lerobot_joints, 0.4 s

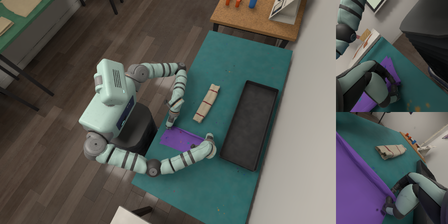R joints 83 14 -46 51 107 -82 -25, 599 80 5, 0 0 -100, 0 100 0, 0, tips 15 26 91, 17 38 90, 5 38 53. L joints 48 55 -42 135 98 -82 9, 349 82 6, 0 0 -100, 1 100 0, 0, tips 14 -27 90, 17 -38 90, 6 -38 53. Torso joints 156. Base. Camera 599 -248 1117, -25 34 -91, 91 39 -10
{"right_j1.pos": 82.9, "right_j2.pos": 13.9, "right_j3.pos": -46.3, "right_j4.pos": 51.1, "right_j5.pos": 106.6, "right_j6.pos": -82.4, "right_j7.pos": -24.6, "right_grip.pos": 0, "right_thumb_x.pos": 15.5, "right_thumb_y.pos": 25.7, "right_thumb_z.pos": 90.9, "right_index_x.pos": 16.9, "right_index_y.pos": 37.9, "right_index_z.pos": 89.7, "right_middle_x.pos": 5.5, "right_middle_y.pos": 37.6, "right_middle_z.pos": 53.0, "left_j1.pos": 48.0, "left_j2.pos": 54.7, "left_j3.pos": -42.3, "left_j4.pos": 134.7, "left_j5.pos": 98.3, "left_j6.pos": -81.8, "left_j7.pos": 9.3, "left_grip.pos": 0, "left_thumb_x.pos": 13.5, "left_thumb_y.pos": -26.8, "left_thumb_z.pos": 89.9, "left_index_x.pos": 16.9, "left_index_y.pos": -38.2, "left_index_z.pos": 89.7, "left_middle_x.pos": 5.7, "left_middle_y.pos": -37.6, "left_middle_z.pos": 52.9, "t1.pos": 156.1, "forward.pos": 0.0, "left.pos": 0.0, "turn_left.pos": 0.0}

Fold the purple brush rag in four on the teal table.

{"right_j1.pos": 82.7, "right_j2.pos": 13.5, "right_j3.pos": -46.3, "right_j4.pos": 50.8, "right_j5.pos": 106.1, "right_j6.pos": -81.8, "right_j7.pos": -24.9, "right_grip.pos": 0, "right_thumb_x.pos": 15.7, "right_thumb_y.pos": 34.2, "right_thumb_z.pos": 85.5, "right_index_x.pos": 18.9, "right_index_y.pos": 29.9, "right_index_z.pos": 83.5, "right_middle_x.pos": 5.5, "right_middle_y.pos": 37.2, "right_middle_z.pos": 53.1, "left_j1.pos": 47.2, "left_j2.pos": 55.0, "left_j3.pos": -42.2, "left_j4.pos": 134.6, "left_j5.pos": 97.9, "left_j6.pos": -81.5, "left_j7.pos": 8.5, "left_grip.pos": 1, "left_thumb_x.pos": 15.6, "left_thumb_y.pos": -34.5, "left_thumb_z.pos": 85.7, "left_index_x.pos": 18.8, "left_index_y.pos": -29.2, "left_index_z.pos": 82.7, "left_middle_x.pos": 5.7, "left_middle_y.pos": -37.1, "left_middle_z.pos": 53.0, "t1.pos": 156.1, "forward.pos": 0.0, "left.pos": 0.0, "turn_left.pos": 0.0}
